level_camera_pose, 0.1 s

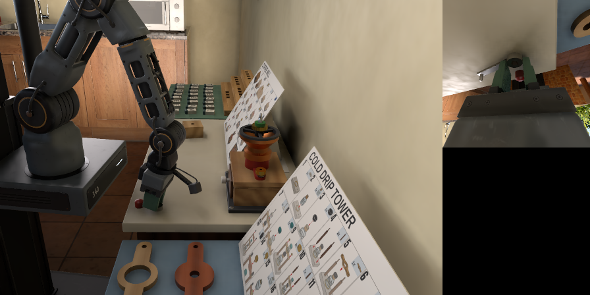R -158 525 824, -23 97 5, -23 0 -97, 25. Base. Camera 547, 1 41 91, 100 -3 0
R460631456477597505477500403025 B500500500

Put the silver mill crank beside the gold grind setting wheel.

R461630456477597505478500402000
